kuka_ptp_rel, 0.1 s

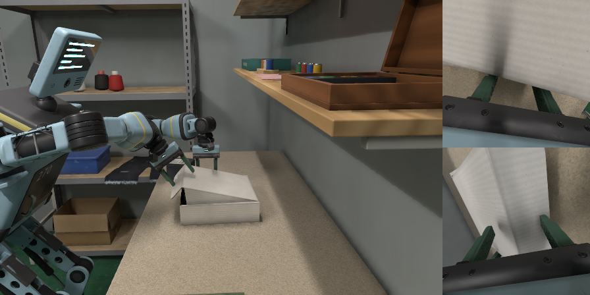R joints 138 15 -108 97 -110 69 -5, 600 -16 136, 56 4 -83, -82 -5 -56, 80. L joints 114 8 -68 39 73 -96 -60, 688 132 87, 1 -8 -100, -100 -2 0, 60. Torso joints 356. Base. Camera 736 -1146 561, 1 96 -27, 100 -1 -1

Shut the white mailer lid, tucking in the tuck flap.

R: PTP_REL {A1 -0.31, A2 -0.12, A3 -0.10, A4 -0.68, A5 -0.11, A6 -0.31, A7 -0.42}
